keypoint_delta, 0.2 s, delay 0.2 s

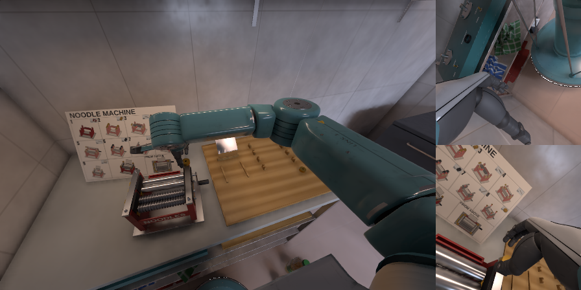R -126 388 348, 1 100 0, -3 0 100, 45, tips 14 13 125, 24 73 126, 6 73 125. L -308 750 -226, -14 89 -44, 6 -43 -90, 96, tips 15 12 123, 21 -106 124, 4 -106 125. Base. Head -17 43. Camera 1360, 0 69 73, 100 0 0

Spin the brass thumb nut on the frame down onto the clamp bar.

R514500522507501515488500488t501512500i500500500m500501500 L500500501t500500500 B500500500
